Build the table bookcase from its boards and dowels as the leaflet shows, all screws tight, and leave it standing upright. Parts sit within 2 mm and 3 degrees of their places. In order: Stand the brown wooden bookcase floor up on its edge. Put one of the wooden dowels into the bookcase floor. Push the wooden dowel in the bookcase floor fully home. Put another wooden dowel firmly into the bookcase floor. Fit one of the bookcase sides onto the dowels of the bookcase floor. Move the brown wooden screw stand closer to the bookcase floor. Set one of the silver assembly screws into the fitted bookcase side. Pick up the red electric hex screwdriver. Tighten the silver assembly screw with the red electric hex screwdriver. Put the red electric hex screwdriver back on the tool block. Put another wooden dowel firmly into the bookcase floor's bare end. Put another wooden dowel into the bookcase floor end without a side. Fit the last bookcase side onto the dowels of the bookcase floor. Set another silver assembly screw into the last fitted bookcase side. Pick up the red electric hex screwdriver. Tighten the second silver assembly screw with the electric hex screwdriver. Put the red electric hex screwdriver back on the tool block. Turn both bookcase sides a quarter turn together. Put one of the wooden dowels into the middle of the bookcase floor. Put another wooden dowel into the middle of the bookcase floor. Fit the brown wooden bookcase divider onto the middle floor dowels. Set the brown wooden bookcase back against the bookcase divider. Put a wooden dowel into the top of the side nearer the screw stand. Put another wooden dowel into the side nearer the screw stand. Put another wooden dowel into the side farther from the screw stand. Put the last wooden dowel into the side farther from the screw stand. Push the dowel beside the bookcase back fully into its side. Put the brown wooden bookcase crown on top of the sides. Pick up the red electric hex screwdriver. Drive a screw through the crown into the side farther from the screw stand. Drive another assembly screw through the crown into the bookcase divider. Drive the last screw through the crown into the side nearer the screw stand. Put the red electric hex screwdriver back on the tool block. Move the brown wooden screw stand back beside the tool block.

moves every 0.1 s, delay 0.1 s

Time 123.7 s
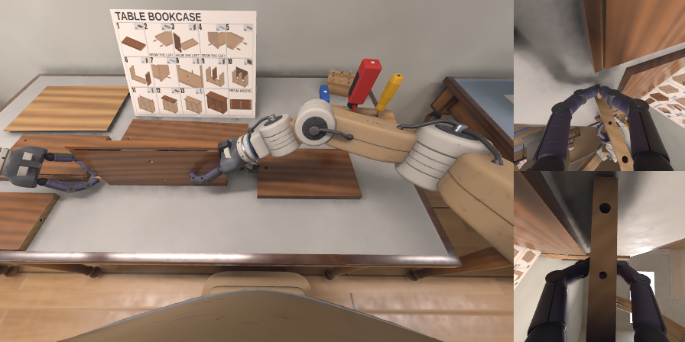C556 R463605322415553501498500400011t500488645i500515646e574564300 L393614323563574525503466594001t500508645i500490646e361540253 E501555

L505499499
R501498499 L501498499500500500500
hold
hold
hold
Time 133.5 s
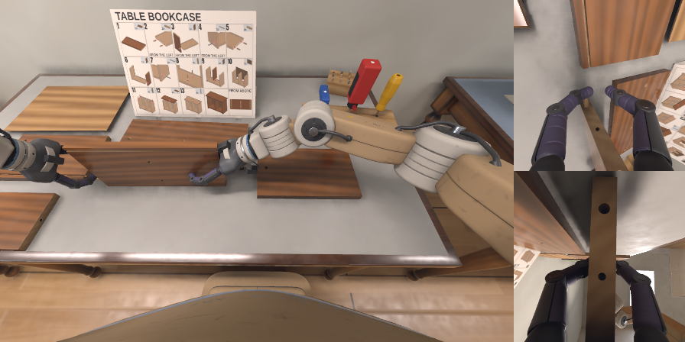C556 R462605322415552501498500400010t500488645i500515646e573564299 L392612327512590542501458591017t500517646i500483647e360538250 E501555

R499498498 L506498500
R499498498 L505498500
R498498498 L507498500
R497498499 L508498500501500499500
R496498498 L510498500
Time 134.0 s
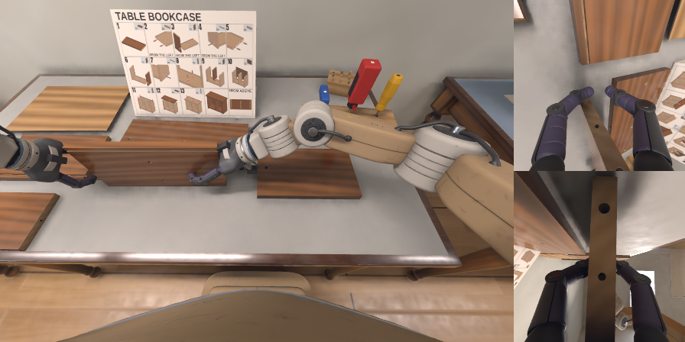C556 R462605322415552501498500400010t500488645i500515645e573564299 L393611327511590542501458591015t500517646i500485646e360538251 E501555

R495498498 L511499499
L507501499i500495503
R496499498 L505501499i500493503
L506501499i500492503
R496498498 L507501498i500491503
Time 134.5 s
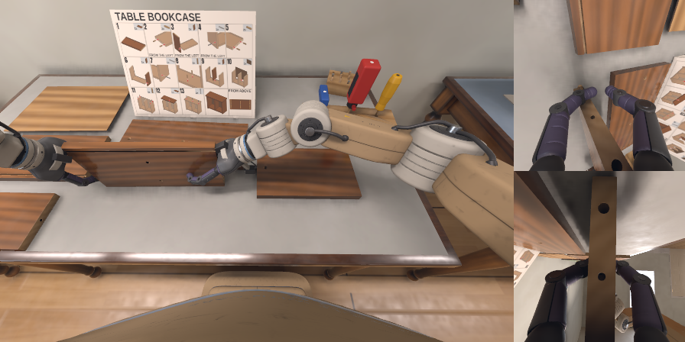C556 R460605322415552501498500400010t500488645i500515645e571564300 L396611328512590542501457590011t500517646i500489645e360538253 E501555

L508501498i500490503
R495498498 L510501499i500489504
R494498498 L511500499i500488504
L513500499i500487504
R493498498 L514501499i500486504
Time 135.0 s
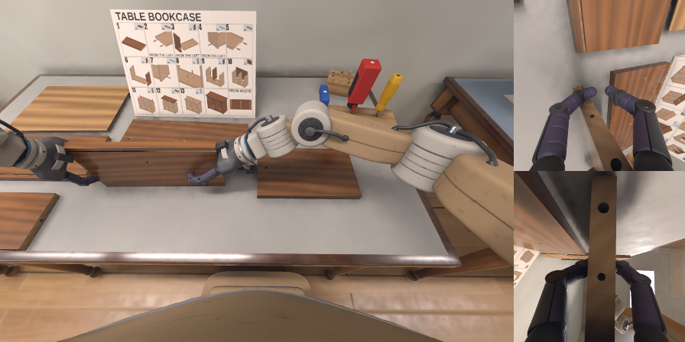C556 R461606323415552501498500400010t500488644i500515645e572564300 L397611328511590542501457591012t500517646i500488646e361538254 E501555

R491498497 L515501499
R490498497 L517501499i500485504
R501498499500500500500 L501498499500500500500i500484504
R500498498
Li500486503
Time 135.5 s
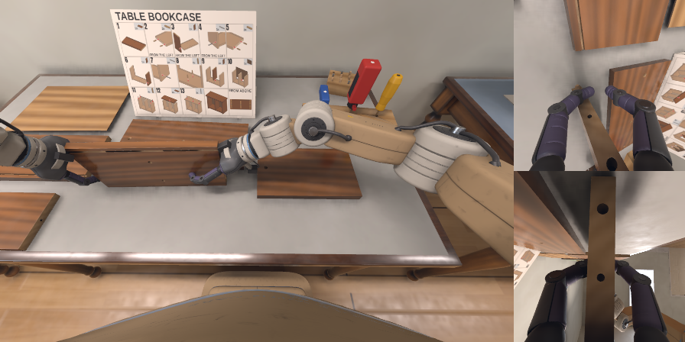C556 R461605323414552501499499400010t500488645i500515645e572564299 L397610328512590542502457590018t500517646i500483648e361538254 E501555

hold
Li500489502
R499498498 Li500490501
R499497498501501499500
R499497498 L499502497
R499497497 L495502496i500491502
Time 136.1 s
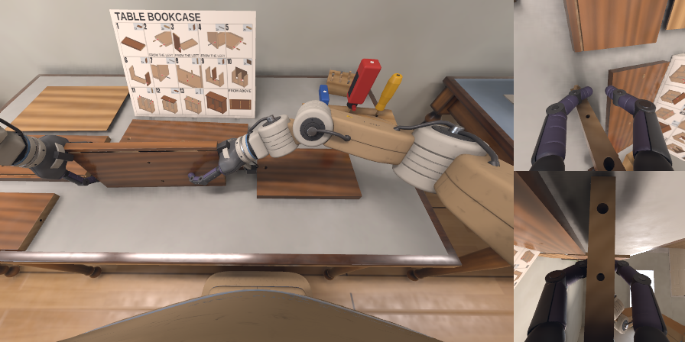C556 R461605322415552501498500400010t500488645i500515645e572564299 L397610328511590542501457590018t500517646i500482647e361538253 E501555

L491503495i500491502
L487504495i500491502
R501498499 L488504495i500491502
L491503495
hold
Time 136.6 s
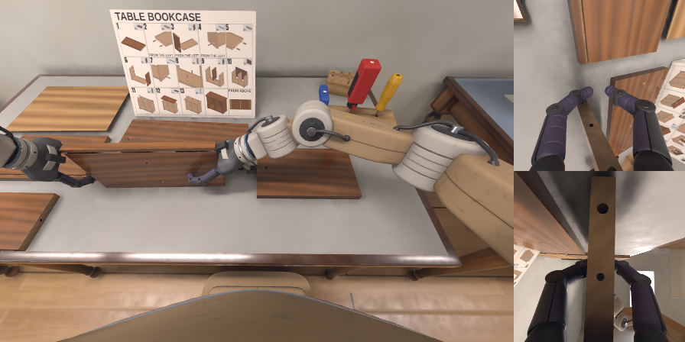C556 R461605322415552501498500400010t500488645i500515645e572564299 L392611327511590542501458591021t500517646i500479648e360538250 E501555

Li500503500
L501498499i500508499
Li500508498
hold
hold
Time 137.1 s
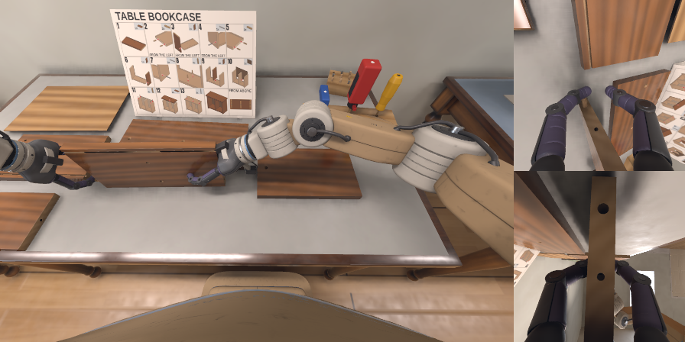C556 R461605322415552501498500400010t500488645i500515645e572564299 L391612326511590542501458591018t500517646i500482647e360538249 E501555

L498499497500499500500i500501500
L496499496500498499500
L499498497
L503498498
L504498499
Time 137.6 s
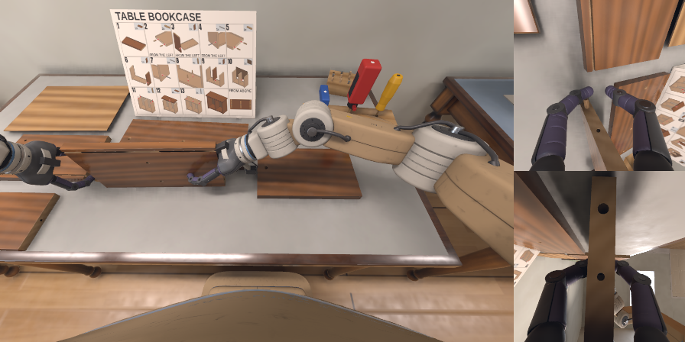C556 R461605322415552501498500400010t500488645i500515645e573564299 L391612326511590542499458591017t500517646i500483647e360538248 E501555

hold
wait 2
L502498499
R500498499 L504498499
L505498500
R499498498 L505498500
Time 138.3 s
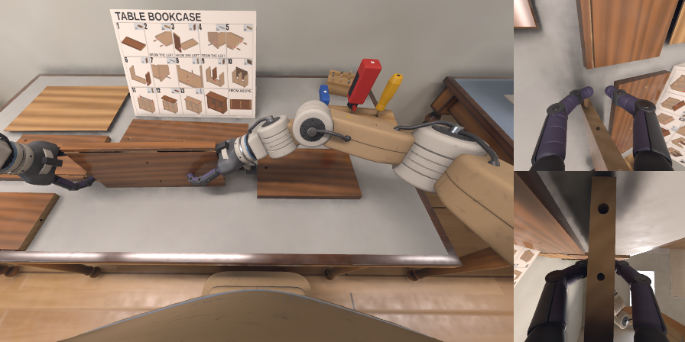C556 R461605322415552501498500400010t500488645i500515645e572564299 L392612326511590542499458591017t500517646i500483647e360538249 E501555

L506498499
R498498498 L507498499
R497498499 L508499500
L509498500
R496498498 L511498500
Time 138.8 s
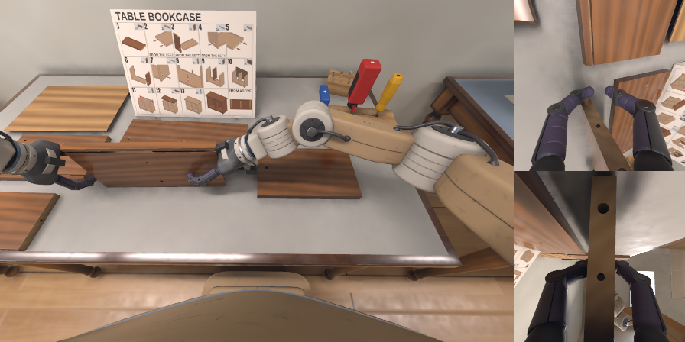C556 R461605322415552502498500400010t500488644i500515645e572564300 L393612326510590542499458591015t500517646i500485646e360538250 E501555

R494498498 L512499500
R494499498 L509501499i500495502
L505501499i500492503
R496498498 L506501499i500490503
L507501499i500489503
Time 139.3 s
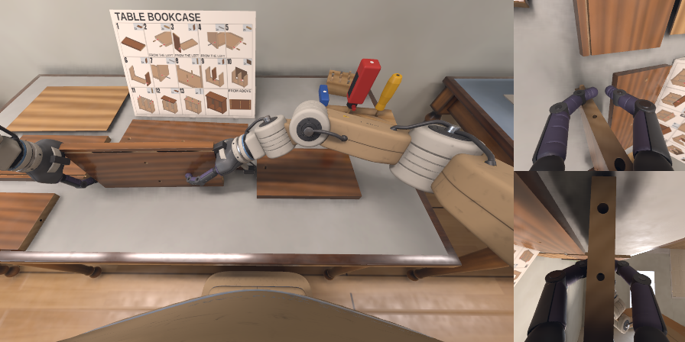C556 R460605322415552501498500400010t500488645i500515645e571564300 L396611326511590542499458591010t500517646i500490645e360538252 E501555

R495498498 L509501499i500488504
R494499498 L510501499i500487504
R493498498 L512501499i500486504
L513501499i500484505
R492498497 L515501499i500483505
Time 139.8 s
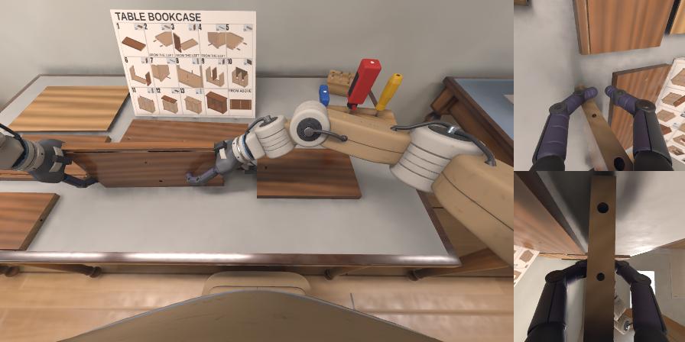C556 R460605322415552501498500400010t500488644i500515645e571564300 L396611326510590542499457591011t500517646i500489645e361538253 E501555

R491498497 L517501499i500482505
R501499499500500500500 L501498499500500500500i500482505
Li500481505
R498499499 Li500483504
hold
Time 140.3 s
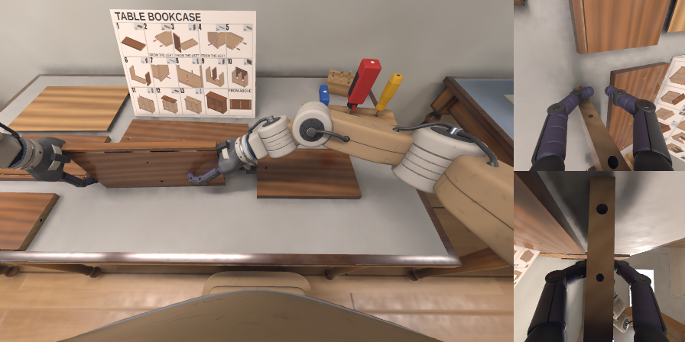C556 R461605322414552501499500400010t500488645i500515645e572564299 L396610327511590543500457590017t500517646i500483647e360538252 E501555

hold
Li500486502
hold
L500503496i500487502
R499498498 L496503495
L492504495
R500498498 L488505494
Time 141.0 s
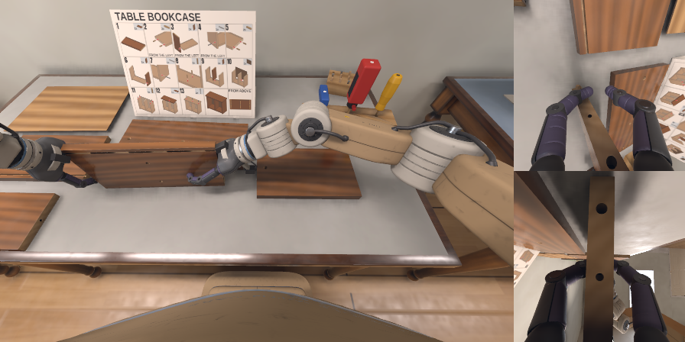C556 R460605322414552501499500400010t500488645i500515645e571564299 L395610327511590543499457590017t500517646i500483647e360538251 E501555

R501498498 L488505494i500487503
L490505494
L495504496
R501497499 Li500496501
Li500508498
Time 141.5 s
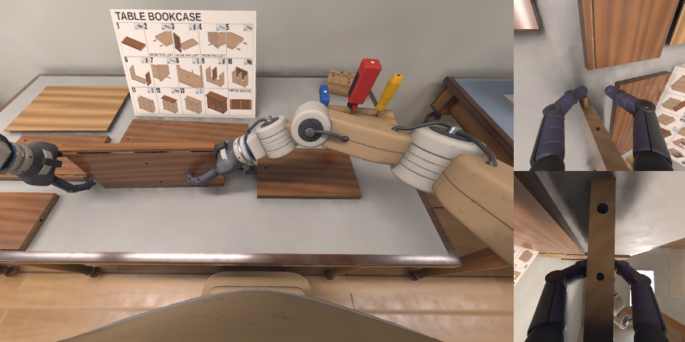C556 R460605322415552501499500400010t500488645i500515645e572564299 L391612325511590542499458591029t500517646i500472649e360538248 E501555

Li500511498
Li500510498
hold
Li500503499
hold
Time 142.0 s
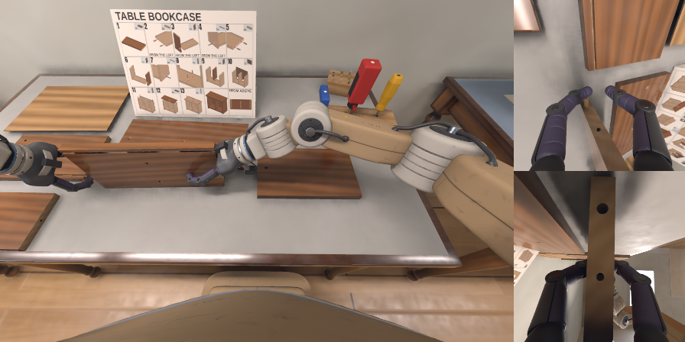C556 R460605322415552501499500400011t500488645i500515645e572564299 L391612325510590542499458591017t500517646i500483647e360538248 E501555

hold
L501497498
L500497497500500499500
L500497498
hold
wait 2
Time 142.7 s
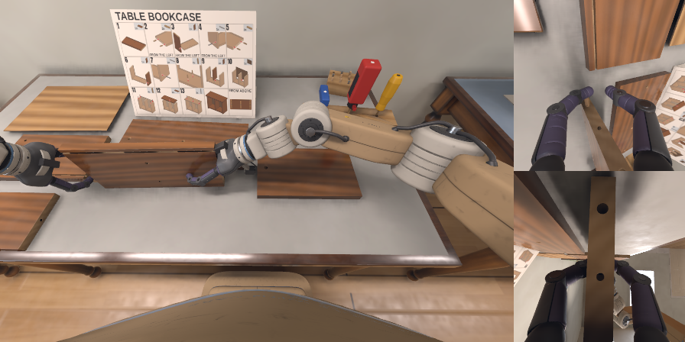C556 R460605322415552501499500400011t500488645i500515645e572564299 L391612325511590542499458591017t500517646i500483647e359538247 E501555

R501498499 L502498499
R500498499 L504498499
R499498499 L505498499
L506498499
R499498498 L506498499
R498498498 L507498500500500499500
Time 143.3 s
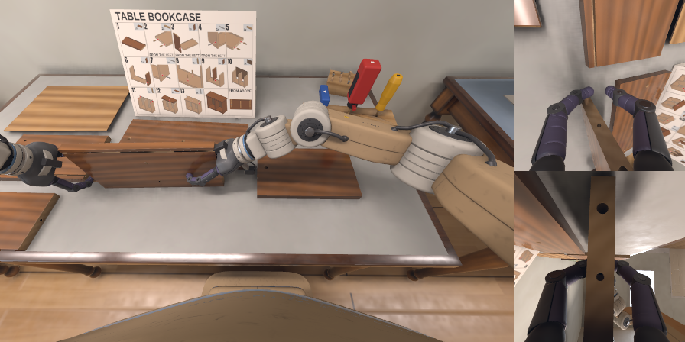C556 R460605322415552501499500400010t500488645i500515645e572564299 L392611325511590542499458591016t500517646i500484646e360538248 E501555

R497498498 L509498500
R496498498 L510499500
R495498498 L511499500
R495499499 L508501499i500494503
R495499499 L506501499i500492503
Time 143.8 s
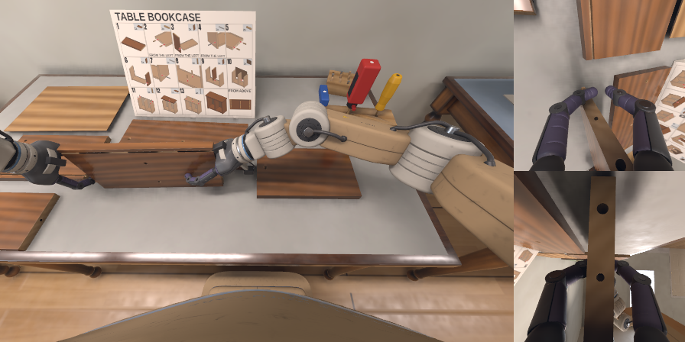C556 R459605322415552501499500400010t500488645i500515645e570564299 L394611325511590542499457591010t500517646i500490644e360539250 E501555

L506501498i500490504
R496498498 L507500499i500489504
L508500499i500487504
R495498498 L510501499i500486504
R494499498 L512501499i500485504
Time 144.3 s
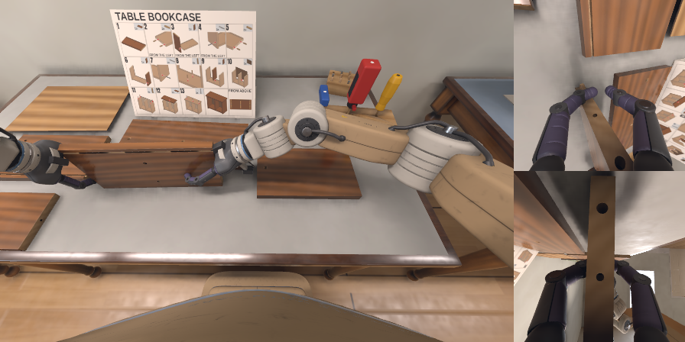C556 R459605322415552501499500400010t500488644i500515645e570564300 L395611326511590542499458591011t500517646i500489645e360539251 E501555

L513501499i500484504
R493498498 L515501499i500483505
R491498497 L516501499i500483505
R490498497 L517501499i500482505
R501498498 L500498499500500500500i500481505
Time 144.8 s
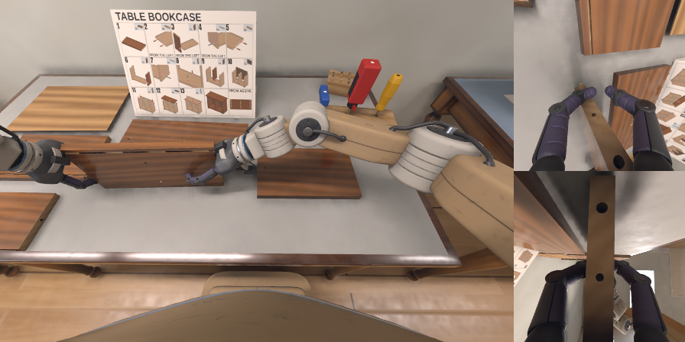C556 R460606322415552501499499400010t500488644i500515645e571565299 L396611326510590542499458591012t500517646i500488645e360539252 E501555

R500497498 L500499499i500480505
hold
hold
hold
hold
R499498498 L498503496i500486502
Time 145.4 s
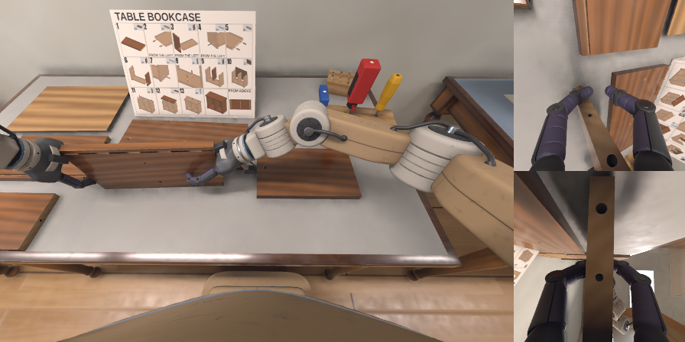C556 R460605322415552501499500400010t500488644i500515645e571564299 L395610326510590543499457590018t500517646i500483647e360538251 E501555

L495503495
R499498498 L490504494i500487502
L487505494
L489505494
L493504495
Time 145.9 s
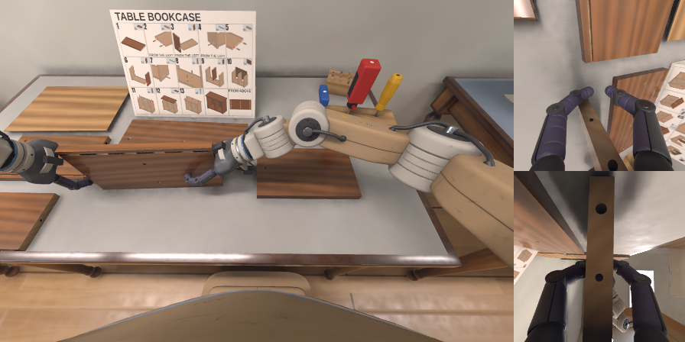C556 R459605322415552501499500400010t500488645i500515645e570564299 L391610325510590542499457590017t500517646i500484646e359538248 E501555

hold
L500499498i500497501
R502498499 Li500509499
Li500512498
hold
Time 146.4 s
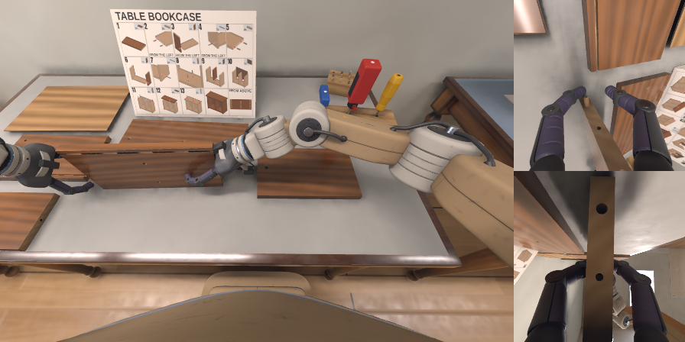C556 R460605322415552501499500400011t500488645i500515645e571564299 L390612324510590542499458591025t500517646i500475649e359538247 E501555

Li500506498
hold
hold
L502498499
R500498499 L504498499
L505498499
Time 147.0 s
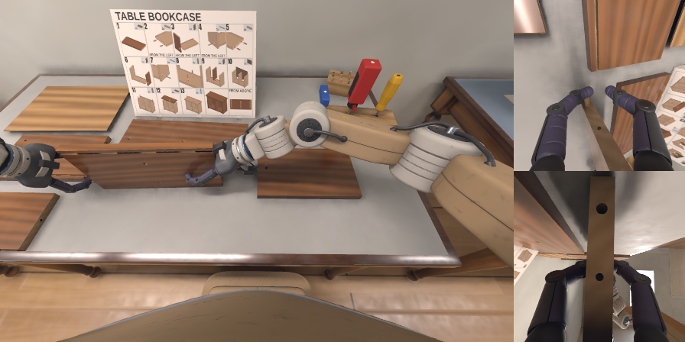C556 R460605322415552501499500400011t500488645i500515645e571564299 L390612324510590542499458591017t500517646i500483647e359538247 E501555

R499498499 L506499499
L507499499
R498498498 L508498500
R496498498 L509498500
L510499500
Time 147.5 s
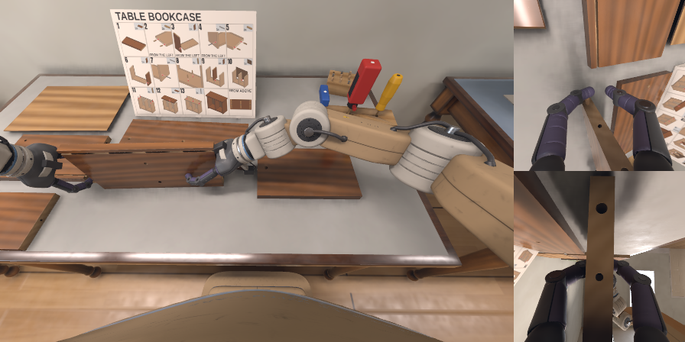C556 R460605322415552501499500400010t500488644i500515645e571564299 L392612324509590542499458591015t500517646i500485646e360539248 E501555

R494498498 L511499500i500498501
L513499500
R493498498 L511501500i500493503
R495499498 L506502499i500490504
L507502498i500488505
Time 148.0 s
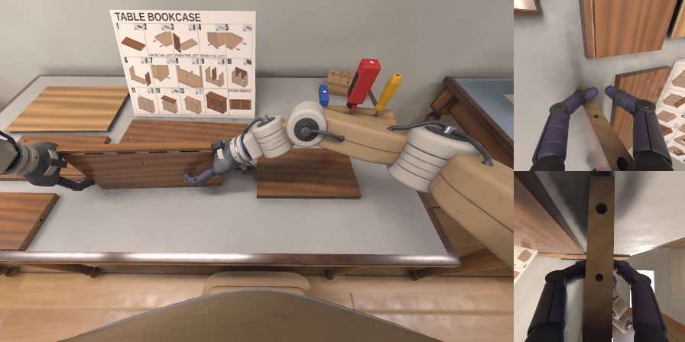C556 R458605322415552501499500400010t500488644i500515645e569564300 L394611325510590542499458591009t500517646i500491644e360539250 E501555

R494498498 L508502498i500487505
R493498498 L510502499i500485505
L511502499i500484505
R492498497 L513502499i500482506
R491498497 L514502499i500481506
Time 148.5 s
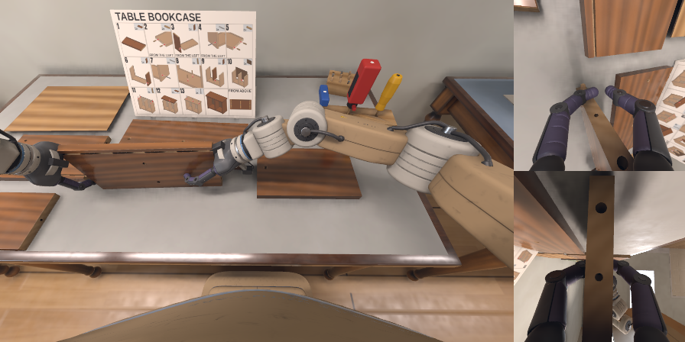C556 R459605322415552501499500400010t500488644i500515645e570565300 L395611325510590542499458591009t500517646i500491644e360539251 E501555

L516502499i500479506
R501498499500500500500 L501498499500500500500i500478506
R500498498 Li500477506
R498498498 Li500479505
Li500481503
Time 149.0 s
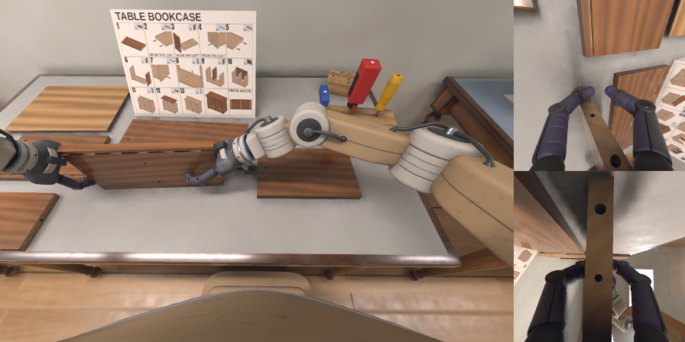C556 R459605322414551500499499400010t500488645i500515645e570565299 L395610325510590542499457590016t500517646i500485647e360539250 E501555

hold
hold
R499497497501501499500 L499503496
L495504495
R499498498 L491505495
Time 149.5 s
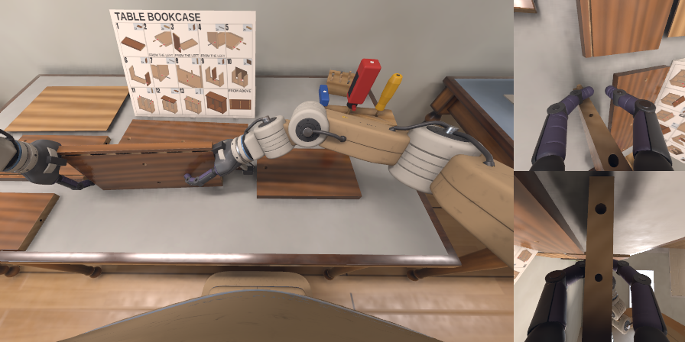C556 R459605321415552501499500400011t500488645i500515645e570564299 L394610325510590543499457590017t500517646i500484647e359539250 E501555

L488506494
L488506494
L491506495
hold
Li500497500
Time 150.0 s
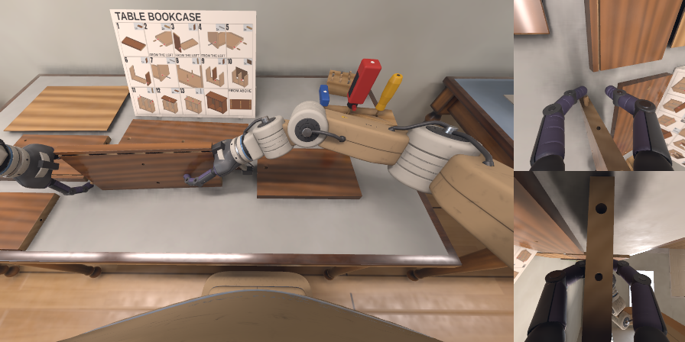C556 R459605321415552501499500400011t500488645i500515645e571564299 L390612323510590542499458591032t500517646i500468650e359539247 E501555

Li500512498
Li500515497
Li500513497
hold
Li500505499
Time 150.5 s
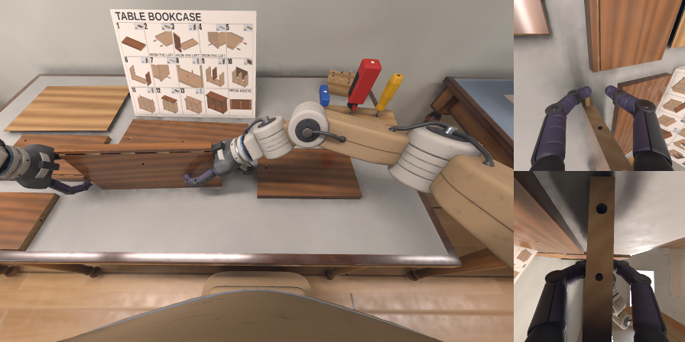C556 R459605321415552501499500400011t500488645i500515645e571565299 L390612323510590542499458591018t500517646i500482647e359539247 E501555

hold
R501498498 Li500503499
L502498499
R500498499 L503498499
L504499499
L505499499
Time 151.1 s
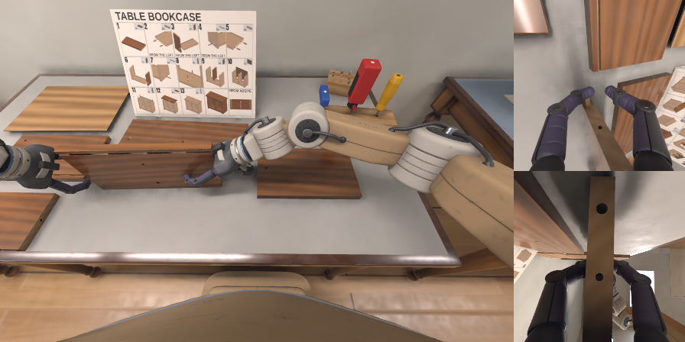C556 R459605321415552501498500400010t500488645i500515645e571565299 L390612323509590542499458591015t500517646i500485646e359539247 E501555

R499498499 Li500499501
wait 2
Li500497501
hold
Li500496501
hold
R498498498 L505499499i500495501
R497498498 L506499499
R496498498 L507499499i500494502
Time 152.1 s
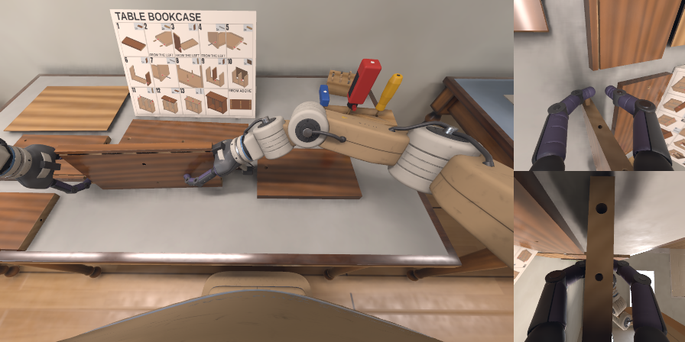C556 R459605321415552501498500400010t500488645i500515645e571565299 L391612323509590542499458591014t500517646i500486646e359539247 E501555

R495498498 L507499499
Li500493502
L508499499
Li500493503
Li500492503
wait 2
R496498498 L506500498i500492502
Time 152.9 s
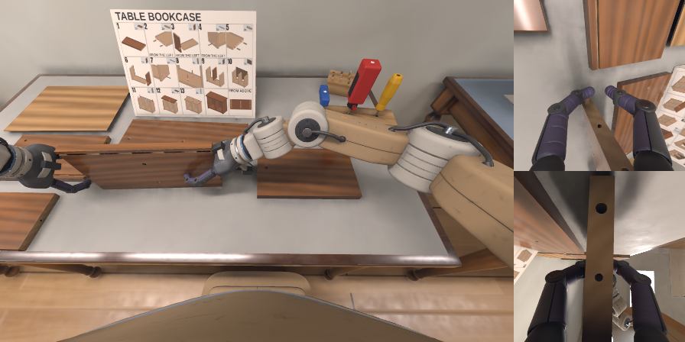C556 R459605321415552501499500400010t500488645i500515645e570565299 L391612324508590542500458591015t500517646i500485646e359539248 E501555

R497498498 L505501498i500491502
R498498498 L504502498
R499498498 L503502497
R499498498 L502502497i500490503
hold
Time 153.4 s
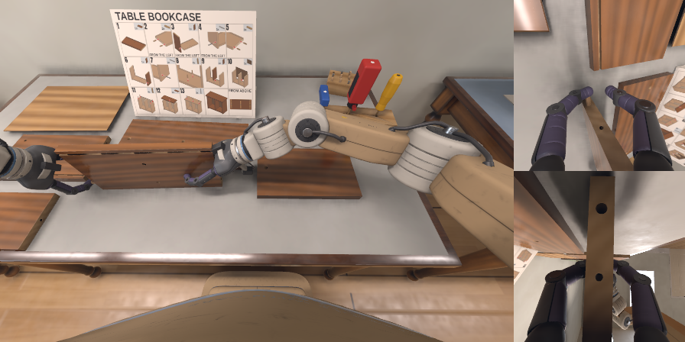C556 R459605321415552501499500400010t500488645i500515645e571565299 L391613323510590542499458591022t500517646i500478648e359539247 E501555

Li500498501
L501498499i500504499
Li500507498
Li500507498
Lt500505500i500502498
L499498499
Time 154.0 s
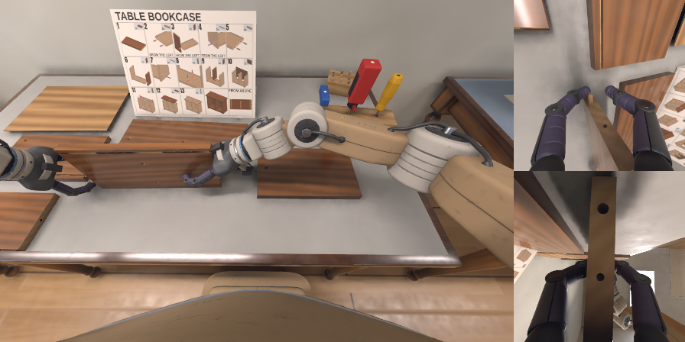C556 R458605321415552501498500400010t500488645i500515645e570565299 L391613323510590542499458591021t500517646i500479648e359539247 E501555

L498497499i500500498
L497497500t500501500
L498496501
L499495501
L500495502
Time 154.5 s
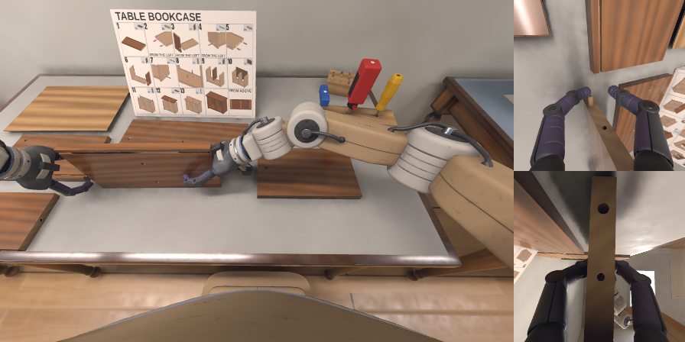C556 R458605321415552502498500400010t500488645i500515645e570565299 L390612324510590542499458591026t500522646i500479646e359539247 E501555

L500496502
L501496501i500500501
hold
hold
hold
